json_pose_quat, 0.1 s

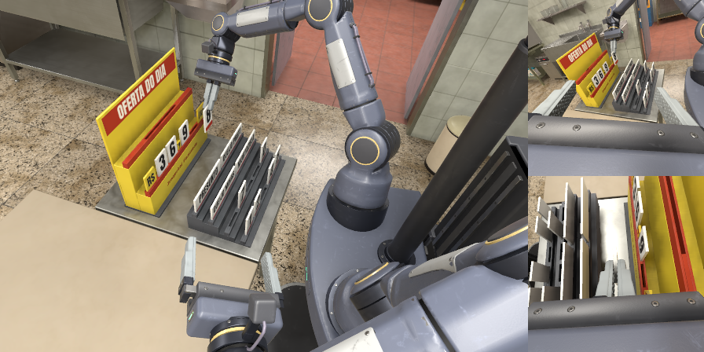R 510 -346 211, 12 64 -76, 98 -18 0, 4. L 336 210 367, 25 -95 -19, -92 -16 -37, 110. Base. Camera 287 468 829, 3 -68 -73, -99 -13 8
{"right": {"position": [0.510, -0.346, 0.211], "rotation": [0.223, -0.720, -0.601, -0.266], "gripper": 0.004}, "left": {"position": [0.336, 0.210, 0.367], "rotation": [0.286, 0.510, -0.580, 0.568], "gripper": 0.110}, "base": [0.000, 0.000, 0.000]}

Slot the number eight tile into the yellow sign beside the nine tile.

{"right": {"position": [0.543, -0.356, 0.203], "rotation": [0.220, -0.720, -0.601, -0.268], "gripper": 0.000}, "left": {"rotation": [0.286, 0.509, -0.580, 0.568]}}
